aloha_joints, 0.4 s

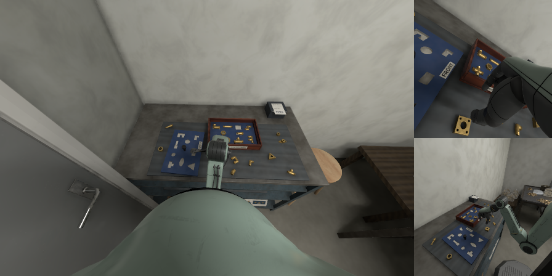R joints 9 1 141 -4 -103 4, 493 -61 900, 3 -1 -100, 96 -26 3, 33, tips 19 20 149, 19 92 150, 8 52 89, -13 49 80. Torso joints 572. Base. Camera 104 -2 1544, 60 -2 -80, -3 -100 0
[0.160, 0.020, 2.457, -0.069, -1.805, 0.068, 0.28, 0.019, 0.020, 0.149, 0.019, 0.092, 0.150, 0.008, 0.052, 0.089, -0.013, 0.049, 0.080, 0.572, 0.000, 0.000, 0.000]

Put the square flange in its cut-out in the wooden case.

[0.259, -0.119, 2.507, 0.105, -1.724, -0.121, 0.28, 0.019, 0.020, 0.149, 0.019, 0.092, 0.150, 0.008, 0.052, 0.090, -0.013, 0.049, 0.079, 0.572, 0.000, 0.000, 0.001]
